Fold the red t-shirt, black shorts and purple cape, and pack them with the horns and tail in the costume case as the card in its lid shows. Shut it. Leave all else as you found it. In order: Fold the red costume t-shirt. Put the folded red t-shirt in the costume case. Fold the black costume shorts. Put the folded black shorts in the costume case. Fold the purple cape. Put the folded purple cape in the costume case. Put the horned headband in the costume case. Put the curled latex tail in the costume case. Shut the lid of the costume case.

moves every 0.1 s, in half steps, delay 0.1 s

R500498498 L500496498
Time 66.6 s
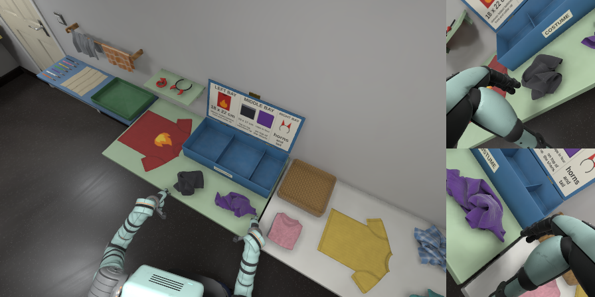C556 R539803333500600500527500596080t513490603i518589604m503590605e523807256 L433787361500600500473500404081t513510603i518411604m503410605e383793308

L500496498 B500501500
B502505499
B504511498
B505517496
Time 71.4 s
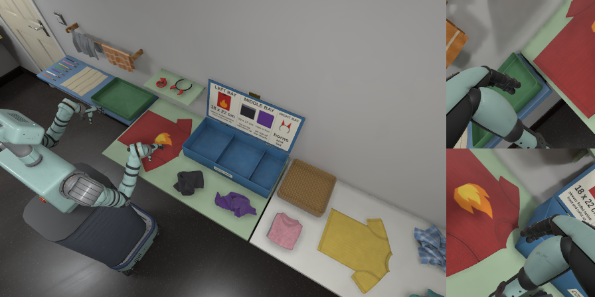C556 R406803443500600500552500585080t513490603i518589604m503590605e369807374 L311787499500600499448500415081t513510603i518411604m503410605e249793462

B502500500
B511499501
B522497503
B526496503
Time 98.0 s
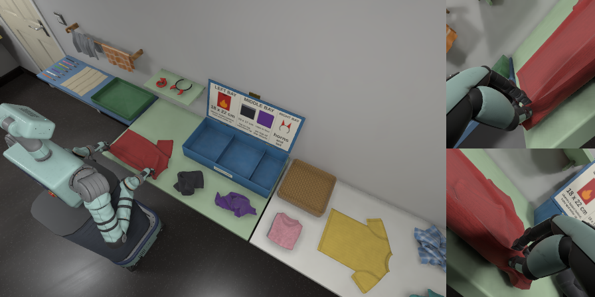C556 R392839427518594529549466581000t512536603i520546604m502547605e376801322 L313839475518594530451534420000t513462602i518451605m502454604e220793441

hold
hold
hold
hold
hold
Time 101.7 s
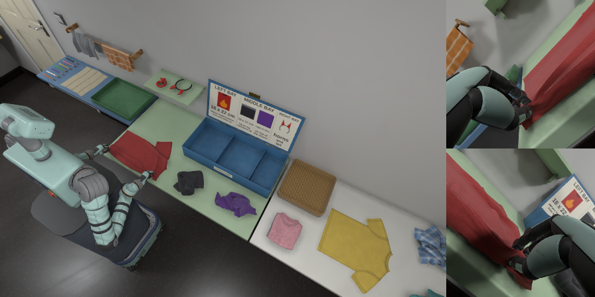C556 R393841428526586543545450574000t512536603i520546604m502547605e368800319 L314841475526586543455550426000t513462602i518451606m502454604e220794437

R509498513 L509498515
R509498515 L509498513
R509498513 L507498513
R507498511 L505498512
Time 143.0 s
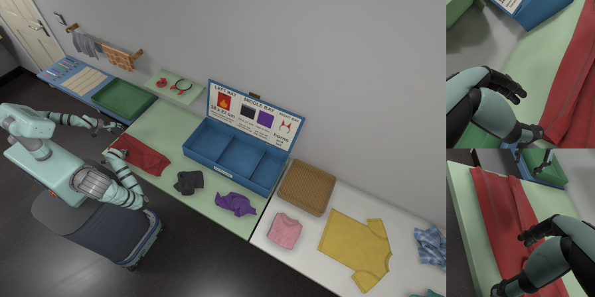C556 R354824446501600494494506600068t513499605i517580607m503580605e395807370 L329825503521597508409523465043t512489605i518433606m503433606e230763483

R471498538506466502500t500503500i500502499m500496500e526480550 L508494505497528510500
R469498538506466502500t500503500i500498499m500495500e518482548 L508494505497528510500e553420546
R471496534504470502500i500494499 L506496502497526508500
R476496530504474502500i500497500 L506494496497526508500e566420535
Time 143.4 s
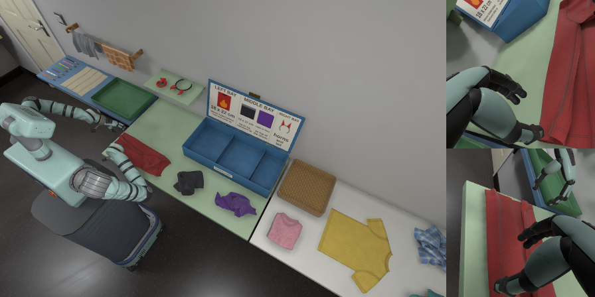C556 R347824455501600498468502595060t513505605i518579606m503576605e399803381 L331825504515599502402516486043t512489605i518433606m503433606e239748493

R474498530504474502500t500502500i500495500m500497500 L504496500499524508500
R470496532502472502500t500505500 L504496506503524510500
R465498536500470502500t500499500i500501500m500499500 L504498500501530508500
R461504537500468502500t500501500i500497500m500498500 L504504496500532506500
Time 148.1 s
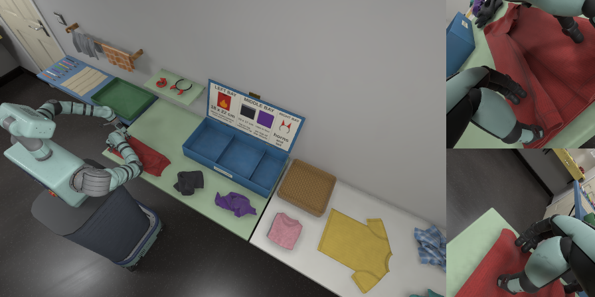C556 R321843481499600500414499552043t513511604i518567605m504567605e384792412 L335842505500600500414500552042t513488605i518434606m503433606e260760496

Rt501520496i500487498m500493498 Lt501490499i500506499m500503499
Rt501515497m500494499 L502500498t500495500i500503500
Rt500505499i500494500m500496500 Lm500502500
Rt500498501i500499501m500498501 Li500501500m500502500
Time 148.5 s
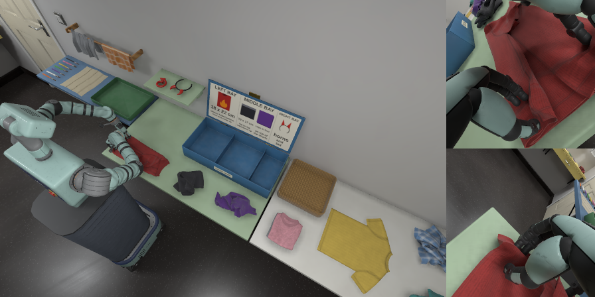C556 R321843481499600500414499552019t513527602i518557604m504561603e384792411 L335842505500600500414500552030t513480604i518439605m503436605e260761496

Rt500496502 L500498498t500501500
R500502498t500496502i500501501m500499501 L500500498
hold
Rm500499501 L500500498
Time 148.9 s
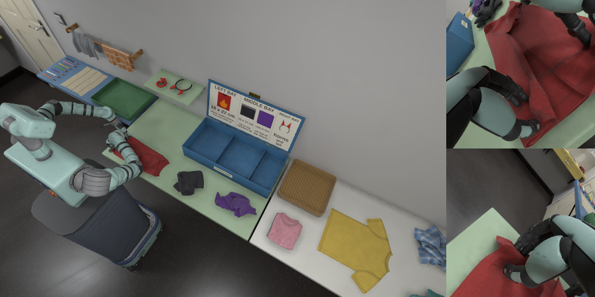C556 R321843481499600500414499552020t513524604i518555604m504558605e384792412 L336843505500600500414500552029t513481604i518440605m503438605e260761495

L500502498i500499500
Lt500501500
Rt500498500m500499500
hold
Rt500497501i500503501m500500501 Lt500501501
Rt500495501i500505501m500503501 Lt499503501i500498501m500500501
Rt500493501i500507501m500505501 Lm500499501
Ri500508501m500505500 Lt499504500
Rt500494500i500508501m500505500 Li500498500
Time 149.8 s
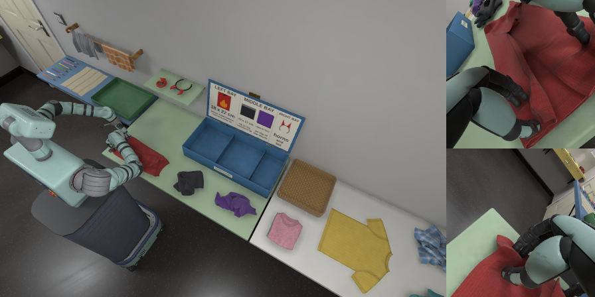C556 R321843481500600500414499552026t513520604i518557605m504559605e384792412 L336843504500600500414500552031t513482604i518438605m503438605e260761495

R502502498i500507501m500505500 Lt500504500m500499500
Rt500496500i500506500 Li500497500
Rt500501500i500502500m500500501 Lt500500501i499500500m500501500
Rt500505500i500498500m500499500 Lt500496500i500503500
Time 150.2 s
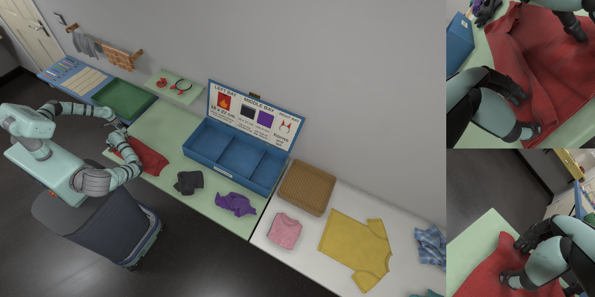C556 R321843481499600500414499552036t513515604i517563605m504564605e384792412 L336843505500600500414500552034t513484604i518437605m503437605e260761495

Rt501512498i500492499m500497499 Lt501489498i500507499m500504499
Rt501518496i500488498m500494499 Lt501484496i500510498m500506499
Rt501519495i500487497m500493499 Li500509498
R502502496t501516495i500489497m500494499 L500502498t501489497i500508498m500505499
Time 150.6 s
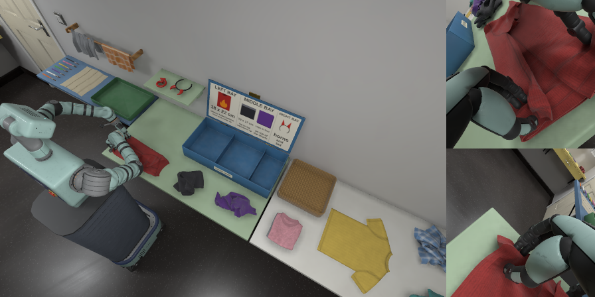C556 R321843481500600500414500552016t513528602i517555604m504559604e384792412 L336843505500600500414500552017t514473602i518445604m503442604e260761495

R502502496t501508498i500493499m500496500 Lt500495500i500504500
Rt500500501i500497500m500499500 Lt500500501i500501500m500502500
Rt500497502i500499501m500500501 L498500498t499503502i500499501m500501501
R502504498m500500501 Lt499504501
Rt500498501i500500501 Lt499504501i500499501
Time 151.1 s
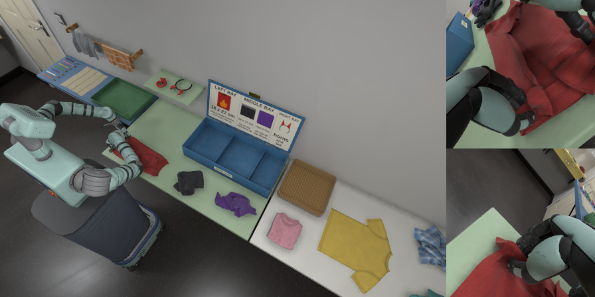C556 R321843481500600500414499552009t513531603i518551604m504555604e384792412 L336843505500600500414500552011t514470603i518448604m503445604e260761495

R502502496t500497501i500501501 Lt499504501i500498501
Rt500495501i500504501m500501501 L500504498t499505502i500497501m500499501
Rt500493501i500505501m500502501 Lt499506502i500496501
Rt500493501i500506501 L498502498t499506501i500495501m500498501
Rt500494501i500506501 L498502500t499506501i500495501
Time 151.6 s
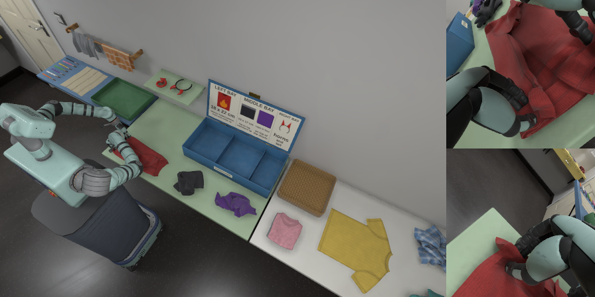C556 R321843480500600500414500552014t513527604i517552604m504555605e384792412 L336843504500600500414500552014t513473604i518447605m503445605e260761495

Rt500498501i500503501m500500501 Lt500503501i500498501m500501501
Rt500503500i500501500 Lt500497500i500501500m500501500
Rt501508498i500497499m500498499 Lt501492498i500504499m500502499
Rt501513497i500494499m500497499 L498502498t501489497i500506498m500503498
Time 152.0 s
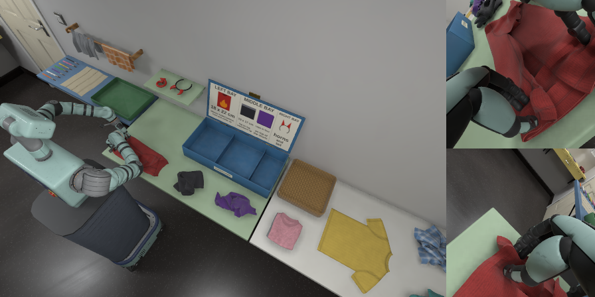C556 R321843480500600500414500552017t512525604i517553604m504555605e384792412 L336843505500600500414500552017t513475604i517446605m503445605e260761495

R502502498t501511497i500494499m500497499 Lm500503499
Rt502515494i500490497m500495498 Lt501488496i500508498m500504499
R502502498t503518492i499487495m500493498 L500500498t502483493i499511496m500506498
Rt503522489i499485493m500492497 Lt503478489i499515493m501508497
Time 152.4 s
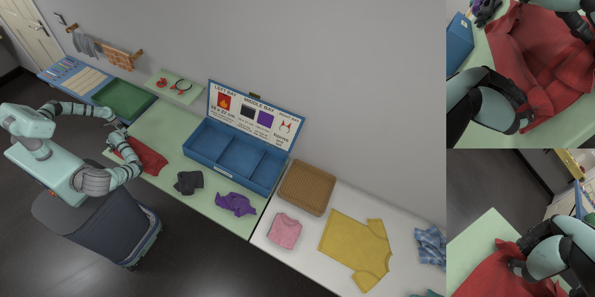C556 R321843481500600500414500552004t513533602i517549604m504551603e384792412 L336843505500600500414500552004t513466602i518450604m503448604e260761495

Rt503522489i499485494 L500502498t503478489i499516493m501508497
Rt503521490m500494498 Lt503479490i500515494
R502502498t503519491i501486495 Lt503480490m500506498
R502504498t503517493i501487496m501495499 Lt502482492i500514495
Rt503518492i500487495m501494498
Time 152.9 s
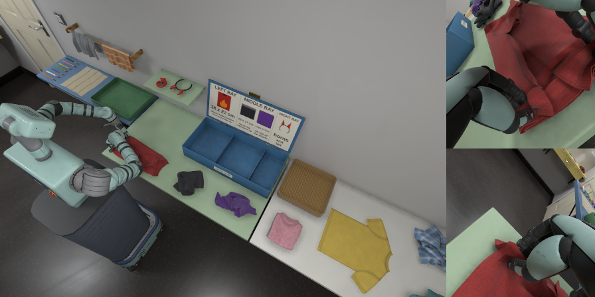C556 R321843481500600500414500552003t513533602i518548604m503550604e384792412 L336843505500600500414500552003t514466602i518450604m504450604e260761495

Rt503521490i498485494m500493498 Lt503478489i499517493m500508497
Rt503523489i499484493m500493497 Lt503476488i499518492
R502502498t504525487i500482492m500492497 Lt503476487m500509497
Rt504526487 L498504498t502475487
Rm500491496 Li497518492
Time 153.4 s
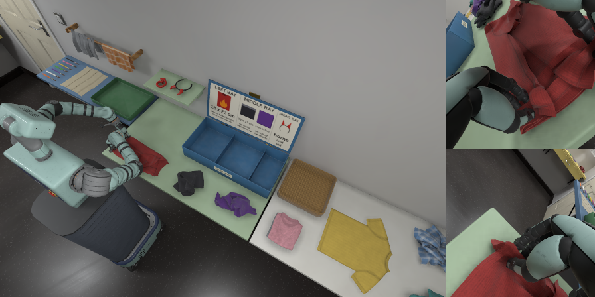C556 R321843481500600500414500552003t514533603i520547604m503549604e384792412 L336843505500600500414500552003t514466603i520451604m503451604e260761495

R502504496t504527486i499482491 Lm501509496
Ri501481491 L500502500t503474486
hold
hold
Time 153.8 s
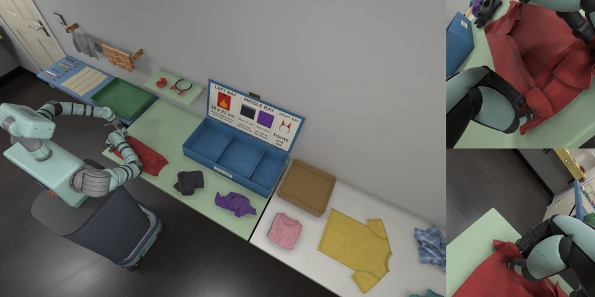C556 R321843480500600500414500552002t513533603i517548604m503549604e384792412 L336843504500600500414500552002t512466603i514452604m504451604e260761495

Li503518492
hold
hold
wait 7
R504492498500500500500 L500492498
